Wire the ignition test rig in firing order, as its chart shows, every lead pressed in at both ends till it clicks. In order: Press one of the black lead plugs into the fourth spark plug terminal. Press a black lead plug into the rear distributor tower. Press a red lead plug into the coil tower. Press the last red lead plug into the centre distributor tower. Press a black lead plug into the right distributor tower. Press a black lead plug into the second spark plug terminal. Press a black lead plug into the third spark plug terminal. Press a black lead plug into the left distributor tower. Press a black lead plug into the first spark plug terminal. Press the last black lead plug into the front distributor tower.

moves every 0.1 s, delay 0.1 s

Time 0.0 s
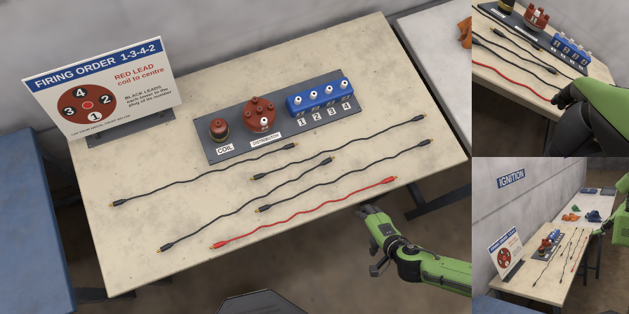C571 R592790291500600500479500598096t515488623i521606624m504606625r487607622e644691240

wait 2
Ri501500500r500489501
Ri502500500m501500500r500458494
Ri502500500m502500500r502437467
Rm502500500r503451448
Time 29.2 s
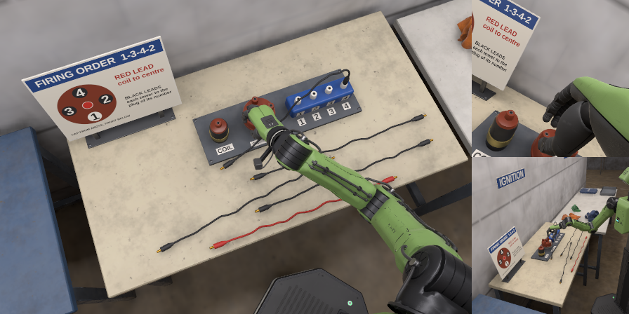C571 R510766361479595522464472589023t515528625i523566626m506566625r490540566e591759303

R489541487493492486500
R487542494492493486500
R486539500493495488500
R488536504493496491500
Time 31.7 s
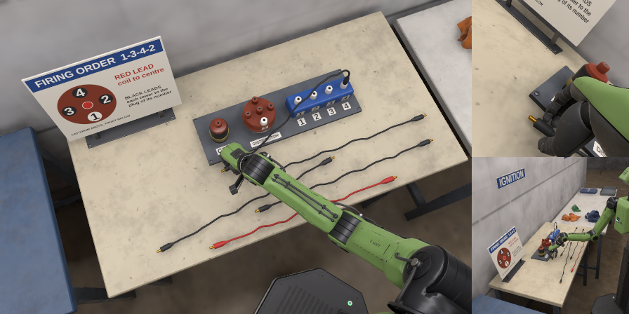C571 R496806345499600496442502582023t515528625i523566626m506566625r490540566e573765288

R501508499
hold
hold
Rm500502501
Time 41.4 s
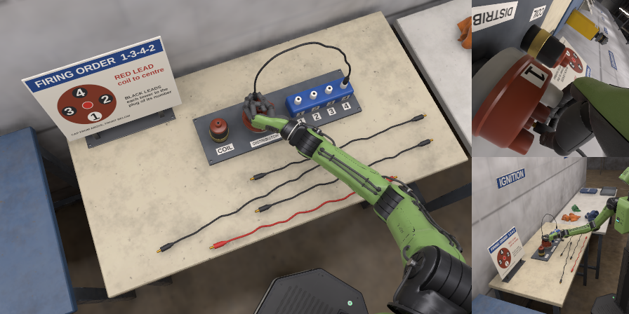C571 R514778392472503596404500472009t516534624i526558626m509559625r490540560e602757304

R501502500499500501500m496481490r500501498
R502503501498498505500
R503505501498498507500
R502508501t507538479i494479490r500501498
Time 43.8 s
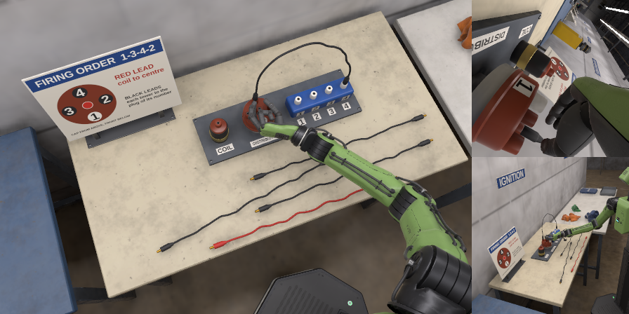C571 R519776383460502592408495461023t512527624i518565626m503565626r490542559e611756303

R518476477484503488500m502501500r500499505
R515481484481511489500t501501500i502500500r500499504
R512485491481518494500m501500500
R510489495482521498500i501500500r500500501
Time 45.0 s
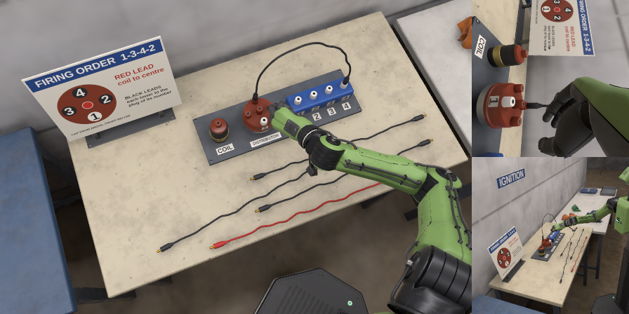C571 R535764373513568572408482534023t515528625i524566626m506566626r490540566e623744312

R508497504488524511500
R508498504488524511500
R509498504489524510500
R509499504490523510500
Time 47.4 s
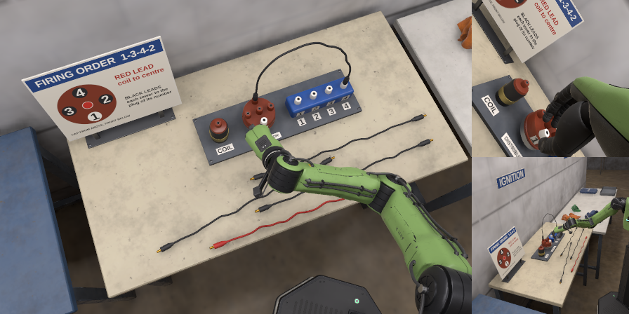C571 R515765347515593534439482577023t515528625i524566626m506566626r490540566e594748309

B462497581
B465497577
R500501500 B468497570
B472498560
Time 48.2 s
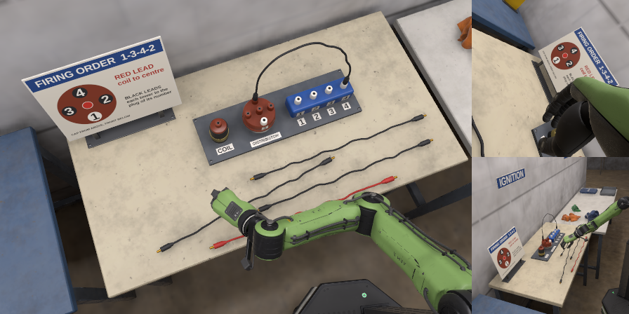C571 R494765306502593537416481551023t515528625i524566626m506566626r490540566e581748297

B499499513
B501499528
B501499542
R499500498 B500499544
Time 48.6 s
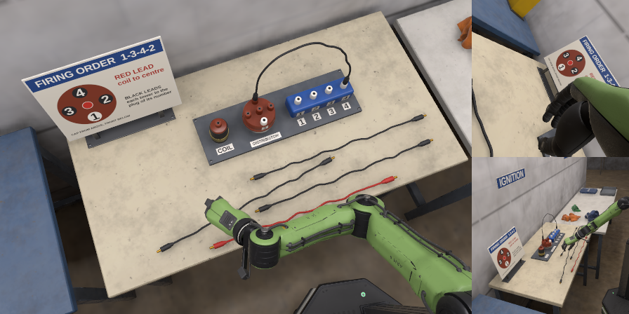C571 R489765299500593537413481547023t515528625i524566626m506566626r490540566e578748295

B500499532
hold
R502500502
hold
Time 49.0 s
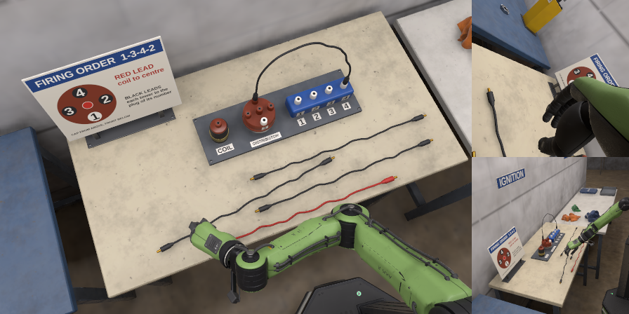C571 R481765288497593537410482540023t515528625i524566626m506566626r490540566e569748290

hold
hold
hold
hold
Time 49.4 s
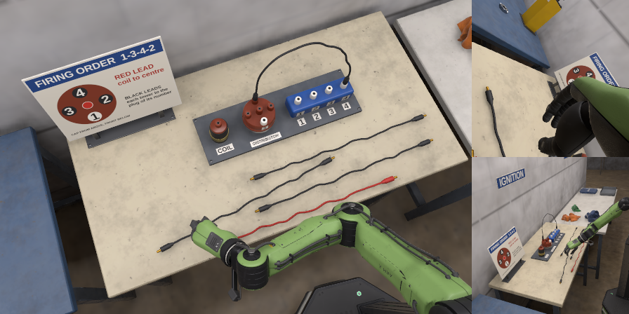C571 R482765289497593537410481540023t515528625i524566626m506566626r490540566e569748290

hold
R500501500 B500500500
R500507500e500507500
R500516499e500516500
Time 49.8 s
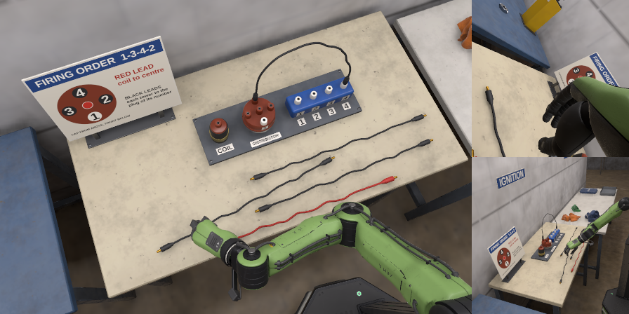C571 R482765289497593537410481540023t515528625i524566626m506566626r490540566e569748290

R500524500e501523500
R500527500e501524500
R500526500e501524500
R500521499e499523500
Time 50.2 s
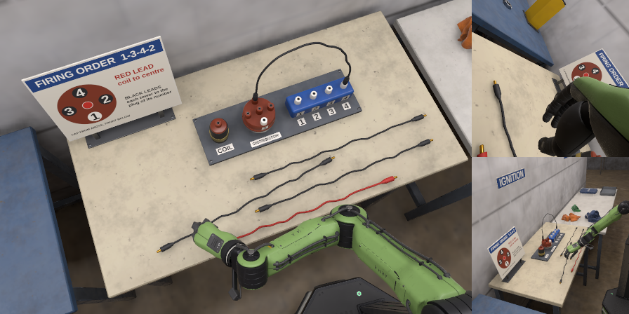C571 R482775289497593537410482540023t515528625i524566626m506566626r490540566e570756290

R500513499e498518500
R500505499
hold
hold
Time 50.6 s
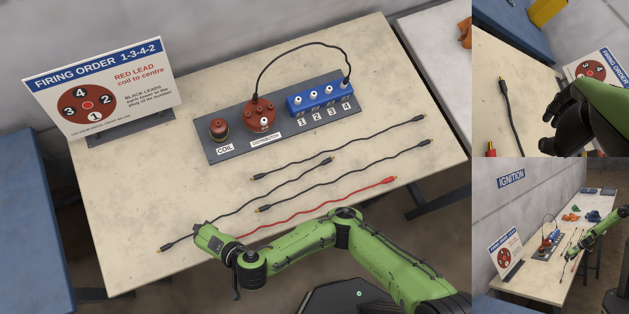C571 R482780289497593537410481540023t515528625i524566626m506566626r490540566e569763290

hold
hold
R502501500498503501500
R505501501497507501500
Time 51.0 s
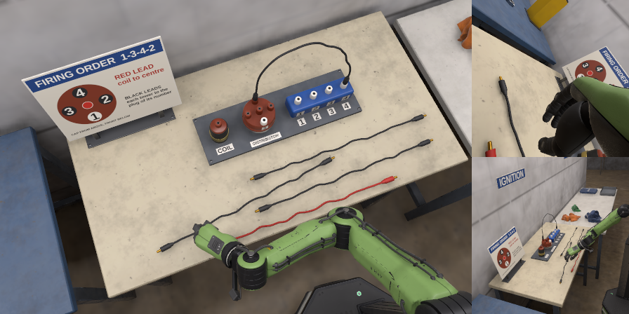C571 R482780289497593537410481540023t515528625i524566626m506566626r490540566e569762290

R508502501495510501500
R509502501495511502500
R510503501494513502500
R512503502494515502500
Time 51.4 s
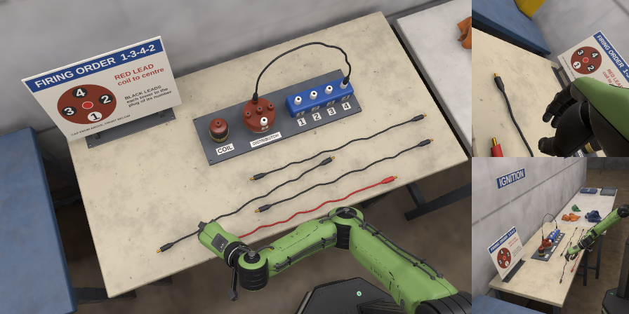C571 R485781289500595531417482554023t515528625i524566626m506566626r490540566e570763291

R512504501493516503500
R513506501493517503500
R514507501493517502500
R514508501494517501500
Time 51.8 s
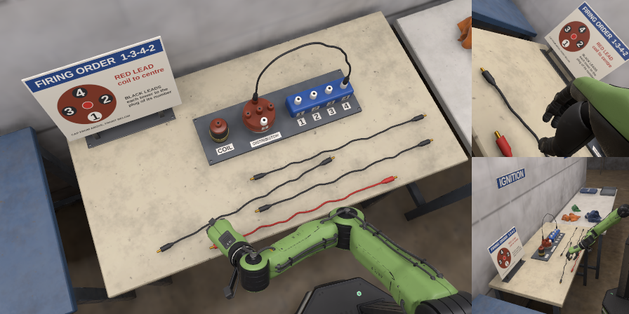C571 R490783289502598521433486573023t515528625i524566626m506566626r490540566e570763290

R513510501494517501500
R511513501495516501500
R510515501495514500500
R509517501496513499500
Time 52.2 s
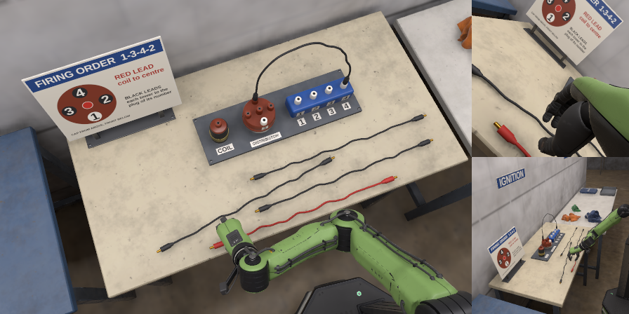C571 R495788289504599512452491587023t515528625i524566626m506566626r490540566e571764289

R506520501496510497500
R503520500497507497500
R501513500
hold
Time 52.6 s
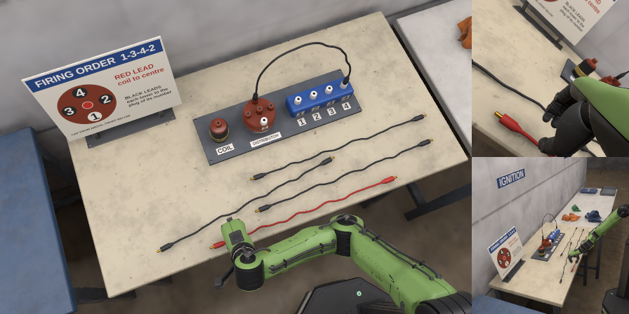C571 R498796289509599506464497593023t515528625i524566626m506566626r490540566e571767286

R501500500500500500500
hold
R499500499
R491502498498501503500
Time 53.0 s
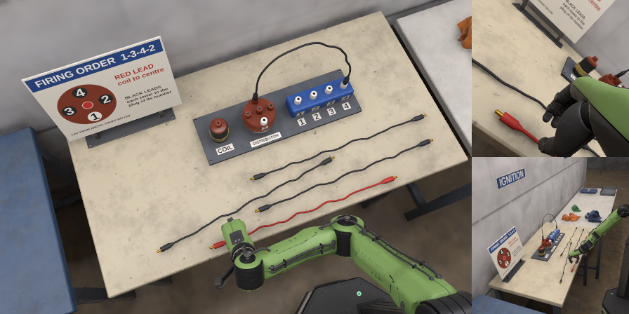C571 R498796289509599506464497593023t515528625i524566626m506566626r490540566e571767286

R483505496496502506500
R478510494495502507500
R478515494495501508500
R484520495495501507500
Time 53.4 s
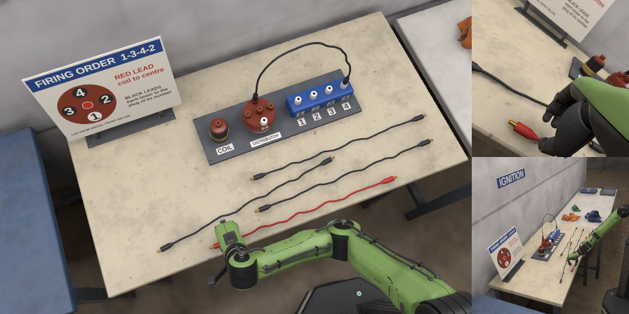C571 R491799287501600501466500594023t515528625i524566626m506566626r490540566e569768283

R490521497496500505500
R496519499498500503500
R500514500499500502500
R501508500
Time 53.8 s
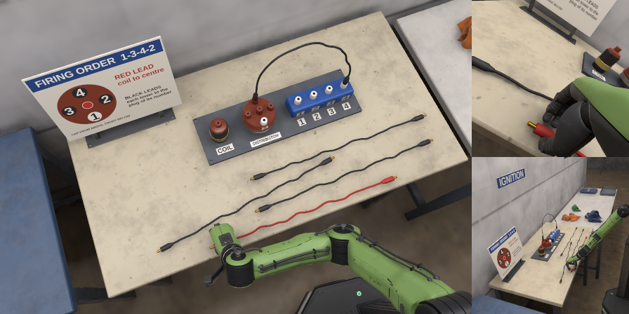C571 R487807286495600496466502594023t515528625i524566626m506566625r490540566e570770281

hold
Rm500501501
hold
Rt500505500i500495500m500497501
hold
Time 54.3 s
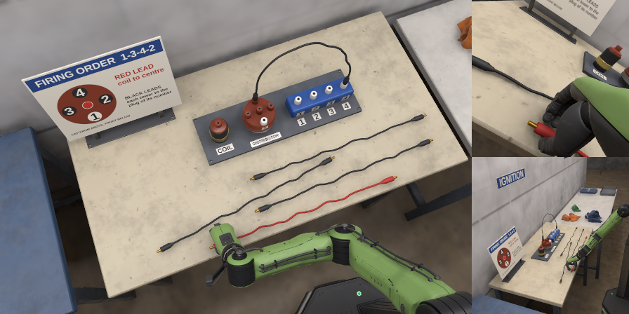C571 R487807286494600496466502594022t515528625i524566626m506565625r490540566e570770281

Rt500506500i500494500m500496501
Rt500505500i500495500m500496501
Rt501500500i500499500m500496501
Rt500500499m500495500
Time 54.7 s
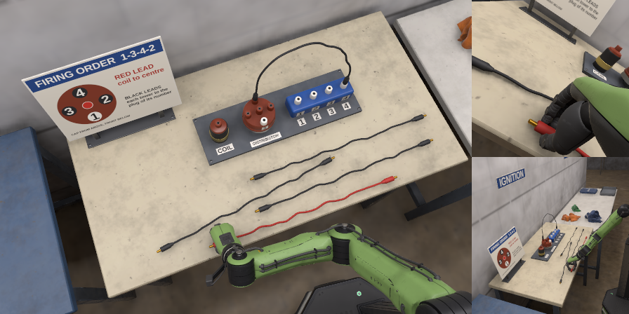C571 R487807286494600496466502594014t515533625i524561626m506562625r490540566e570770281

Rt502516495i499491497m500494498r500500499
Rt503530488i497485494m499490495r500500497
Rt505538482i496481492m499486493
Rt504535483m499486493r500500497
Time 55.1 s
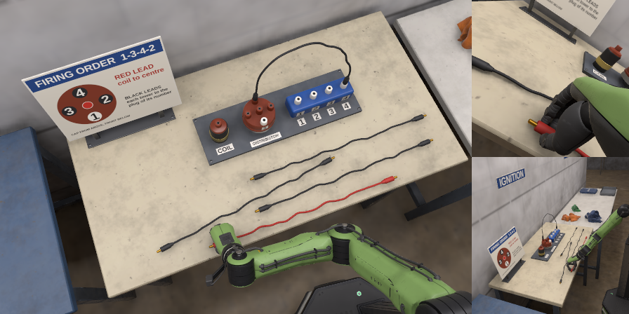C571 R487807286494600496466502594010t515534624i524559626m506560625r490540565e570770281

Rt505534484i498481492r500500497
Rt505532484r500500497
Rt504531486i498482493m500487494r500500497
Rt504529487i497484494m500488494r500501497
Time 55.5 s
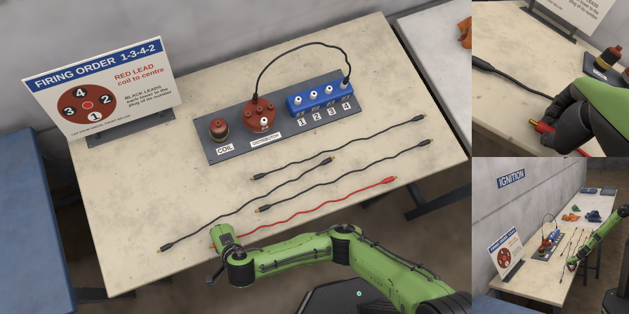C571 R487807286494600496466502594009t514535624i524559625m505560624r490540561e570770281

R500499500501499500500t503527489i497485495m500489495
R499487502503497502500t503525490i498486495m500490496r500501498
R496474505505493503500t503524491i497487495r500501498
R492464509508490503500t503522492m499491496
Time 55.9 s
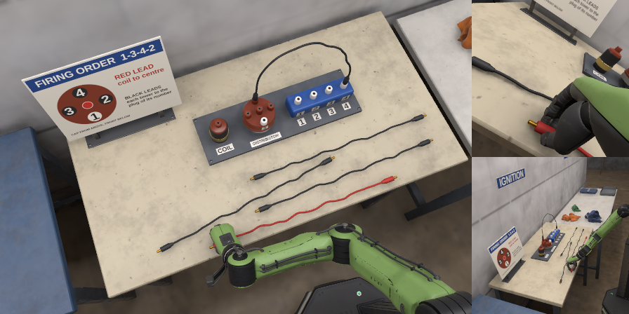C571 R487806286493600497464500593010t514535624i524559626m506560625r490541558e571770282

R488463514510487503500t503521492i497489496r500501499
R483466518512485502500t503520493i498490496m499492496
R481470521513485500500
R480473523513485499500t504521492i498489496
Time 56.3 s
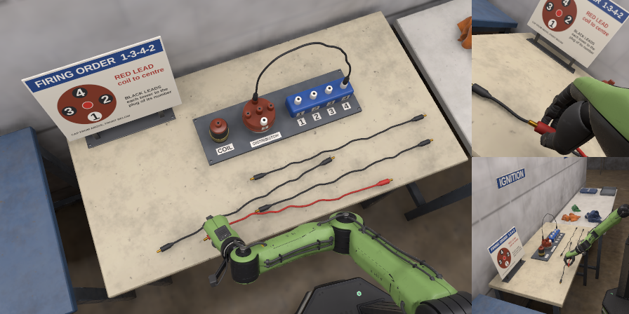C571 R482791292489599509449486585010t514534624i523559626m506560625r490543556e570764289

R480475524513486498500t504523492i498488496m500491496
R479477525514486497500t504524491
R478479526514486497500i498487495m500490495
R477479528514486497500t503523491
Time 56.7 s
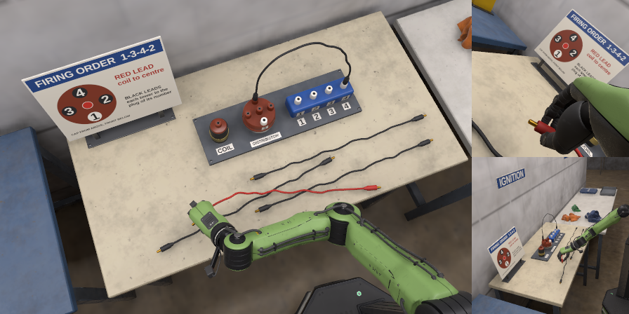C571 R474781302488596525432474569010t514535624i524560626m506560625r490543556e566758293

R477480528514486497500t503522491m499491496
R477481528514487497500
R479483527513488498500
R481485524512490498500
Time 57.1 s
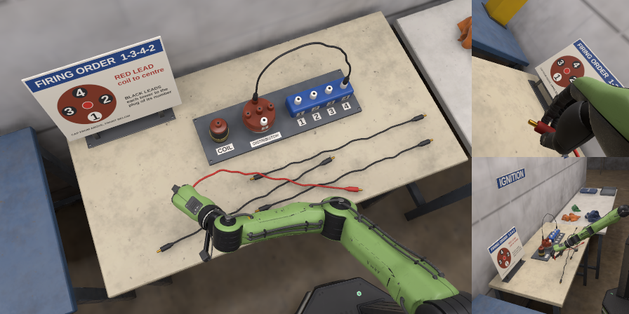C571 R464773315487590541419466548010t514534624i524559626m506560625r490543556e562753295

R486488519509492499500t504524490m500490495
R492493510505496499500
R498497504502498500500
R501499500t504525490i498486495
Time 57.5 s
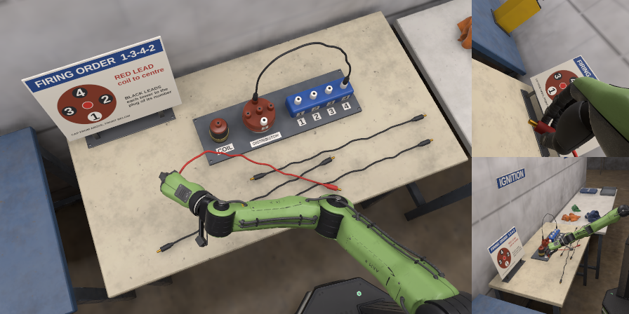C571 R458768323484585550414463535010t515535624i524559626m506560625r490543556e559750296

Rt504526489
hold
Rt503525490
B500500493
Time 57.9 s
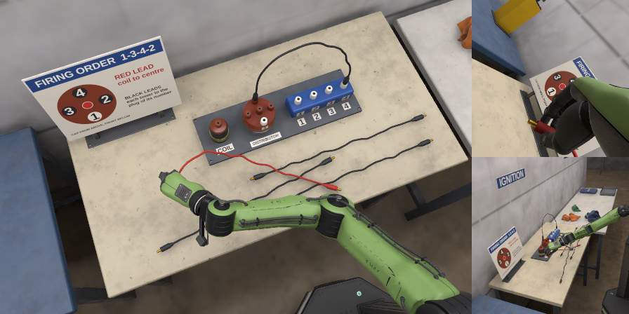C571 R458768323484585551414463534010t515535624i525559626m506560625r490543556e560750296

B500500479
R501500501t503524491i496487495 B500500459
R502500502500500500500 B500500444
R502500502 B500500437
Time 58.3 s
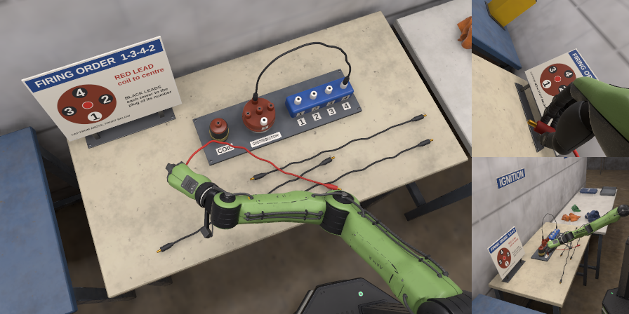C571 R464768332486585552416463539010t515535624i524559626m506560625r490543556e565750300

R501500501 B500500438
B500500447
B500500462
R499499498 B500500482
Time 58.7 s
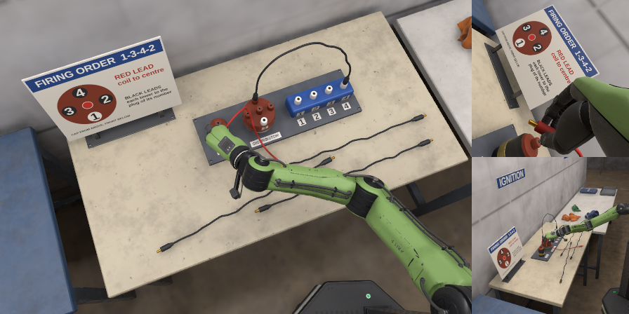C571 R490768358495585553424463553010t514535624i523559626m506560624r490543556e583750309

hold
R498499498
hold
hold
